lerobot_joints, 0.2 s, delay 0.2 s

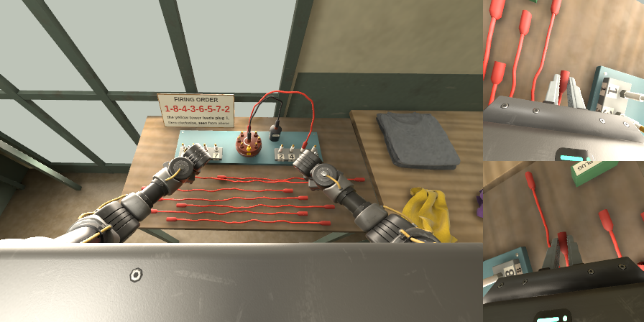R joints 17 22 -40 81 -5 -100 -42, 457 -340 40, 1 -55 -83, -98 15 -11, 16. L joints 22 14 -45 76 -1 -98 -48, 492 251 39, 7 48 -87, 100 2 10, 16. Torso joints 919. Base. Head 0 60. Camera 117 0 818, 50 0 -87, 0 -100 0
{"right_j1.pos": 16.8, "right_j2.pos": 21.7, "right_j3.pos": -40.0, "right_j4.pos": 81.4, "right_j5.pos": -5.2, "right_j6.pos": -100.1, "right_j7.pos": -42.2, "right_grip.pos": 14, "left_j1.pos": 21.9, "left_j2.pos": 13.8, "left_j3.pos": -45.2, "left_j4.pos": 75.8, "left_j5.pos": -1.4, "left_j6.pos": -97.5, "left_j7.pos": -48.2, "left_grip.pos": 14, "t1.pos": 918.7, "forward.pos": 0.0, "left.pos": 0.0, "turn_left.pos": 0.0, "pan.pos": -0.1, "tilt.pos": 60.0}

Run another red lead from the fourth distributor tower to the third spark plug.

{"right_j1.pos": 17.1, "right_j2.pos": 23.4, "right_j3.pos": -43.0, "right_j4.pos": 89.3, "right_j5.pos": 1.7, "right_j6.pos": -99.6, "right_j7.pos": -29.8, "right_grip.pos": 0, "left_j1.pos": 20.2, "left_j2.pos": 18.9, "left_j3.pos": -45.8, "left_j4.pos": 84.9, "left_j5.pos": 5.4, "left_j6.pos": -96.2, "left_j7.pos": -38.1, "left_grip.pos": 0, "t1.pos": 918.7, "forward.pos": 0.2, "left.pos": 0.0, "turn_left.pos": 0.0, "pan.pos": 0.0, "tilt.pos": 60.0}
